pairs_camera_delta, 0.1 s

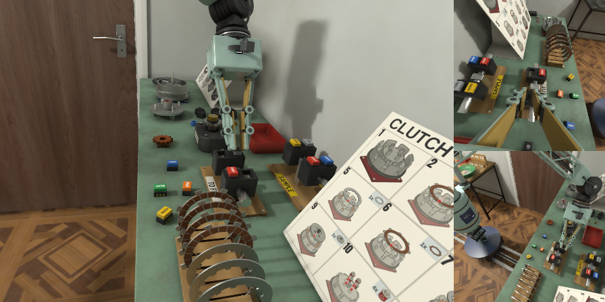R 26 -25 681, 5 100 -8, -96 2 -27, 17. Camera 403, 11 -88 -47

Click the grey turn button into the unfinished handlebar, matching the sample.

position x=-1 y=+15 z=+8 rotation rx=+0.2 ry=-0.2 rz=+0.3 grip=-17
